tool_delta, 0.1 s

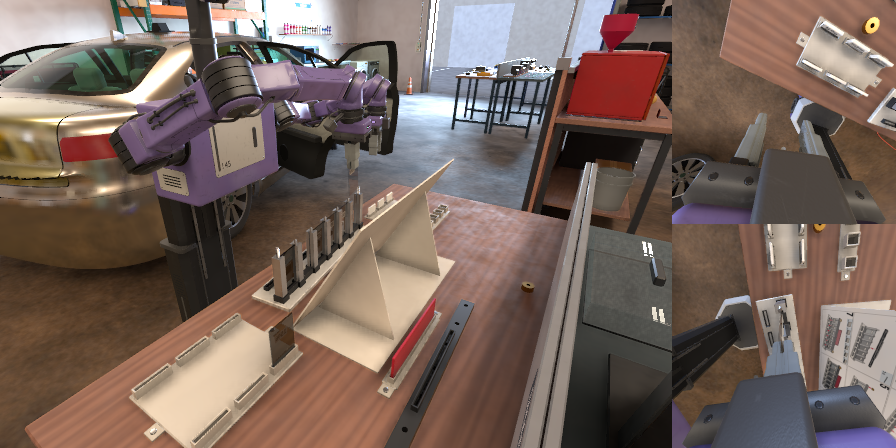R 45 307 984, 5 99 9, 88 0 -47, 3. L 139 356 1303, 0 100 0, -33 0 -94, 46. Base. Camera 537, 0 45 89, 100 1 0

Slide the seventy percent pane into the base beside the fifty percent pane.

R501500509501500500497 L500500500 B500500500
